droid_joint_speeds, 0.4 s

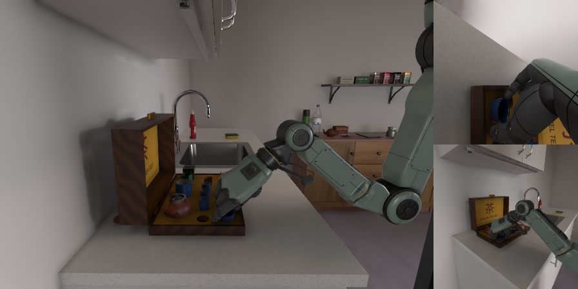R joints -6 7 122 2 -82 -50, 617 46 45, 38 -40 -83, 71 71 -2, 37, tips 19 18 149, 19 95 150, 8 53 82, -13 50 73. Torso joints 656. Base. Camera 628 582 354, 3 -97 -23, -100 -3 0

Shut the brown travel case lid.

[0.00, 0.02, 0.02, 0.00, -0.04, 0.00, 0.67, 0.000, 0.000, 0.000, 0.000, 0.000, 0.000, 0.000, 0.000, 0.016, 0.000, -0.005, 0.015, 0.000, 0.000, 0.000, 0.000]
